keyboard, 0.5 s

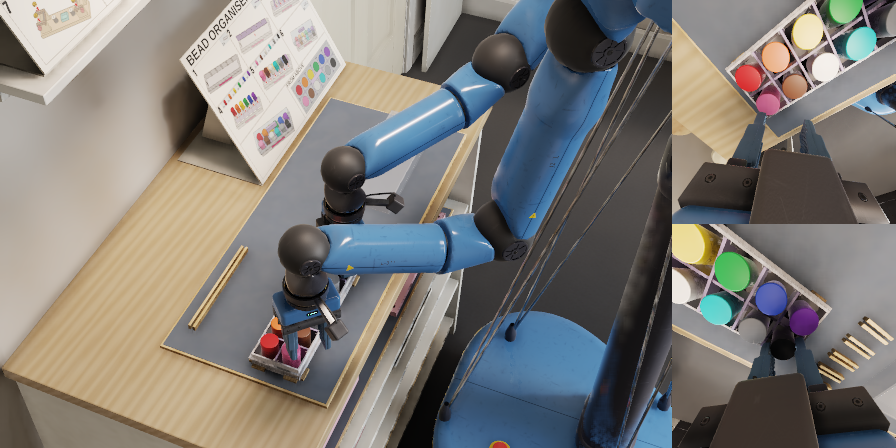R 6 1289 1132, 0 100 0, -37 0 93, 29. L -53 1263 937, 0 100 0, 93 0 37, 46. Base. Camera 1344, -1 72 69, 100 1 0

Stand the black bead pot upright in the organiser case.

R> z17
